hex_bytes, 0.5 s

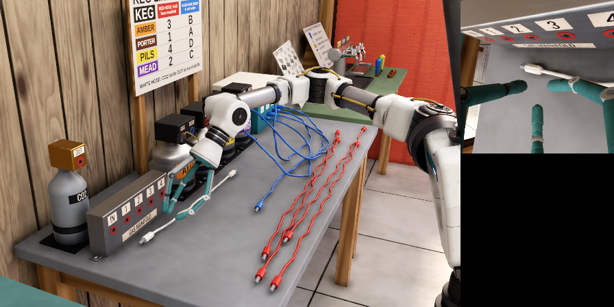R -145 581 1052, -52 74 -43, 58 67 47, 31, tips 0 -22 199, 19 11 200, -19 11 199. Base. Camera 643, 0 37 93, 100 0 0

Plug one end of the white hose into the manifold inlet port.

8917A397080280E817D2F800800800800800800800800800800800800
